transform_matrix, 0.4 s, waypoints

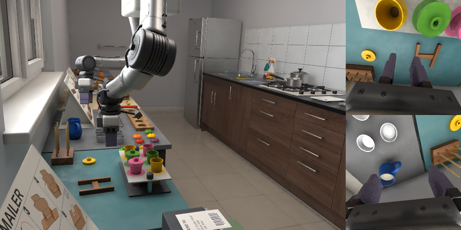R 244 -182 985, 1 15 -99, 18 97 15, 94. L 169 191 910, -1 0 -100, 9 100 0, 30. Base. Camera 265 1199 1262, -30 -92 -24, -95 30 4
right matrix: -0.984 0.177 0.014 0.244 0.177 0.973 0.151 -0.182 0.013 0.151 -0.988 0.985; gripper: 0.094
left matrix: -0.996 0.090 -0.005 0.169 0.090 0.996 0.002 0.191 0.005 0.001 -1.000 0.910; gripper: 0.030
base: 0.000 0.000 0.000

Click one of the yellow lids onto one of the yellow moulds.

right matrix: -0.984 0.177 0.014 0.244 0.177 0.972 0.152 -0.183 0.013 0.152 -0.988 0.985
left matrix: -0.996 0.090 -0.004 0.247 0.090 0.996 0.002 0.066 0.004 0.002 -1.000 0.841
